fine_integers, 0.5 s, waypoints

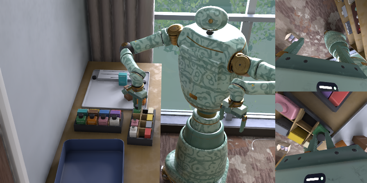R 436 -170 96, 0 -1 -100, 9 -100 1, 26. L 284 358 217, 0 0 -100, 0 -100 0, 110. Base. Camera 1517 1092 1352, -54 -62 -57, -76 65 0
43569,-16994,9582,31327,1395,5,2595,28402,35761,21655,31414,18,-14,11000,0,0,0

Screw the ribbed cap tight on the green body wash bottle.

43685,-17031,9527,30550,-7023,8,1898,28422,35764,21679,31416,13,-7,11000,-4,-6,-3
